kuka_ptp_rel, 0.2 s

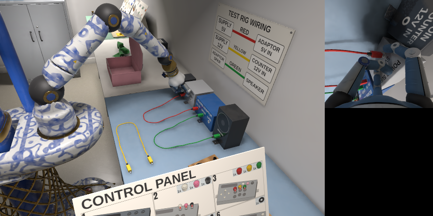R joints -18 44 -2 90 -18 20 36, 674 145 45, 46 0 -89, 88 -7 46, 35, tips 0 23 109, 27 3 141, -25 8 140. Torso joints 534. Base. Camera 230 -736 669, 28 75 -60, 95 -32 4

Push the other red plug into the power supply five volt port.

GRIP(29.6)
SET_thumb({thumb_x 0.0, thumb_y 1.8, thumb_z 2.7})
SET_index({index_x -4.3, index_y 4.2, index_z 2.7})
SET_middle({middle_x 3.9, middle_y 0.9, middle_z 2.3})
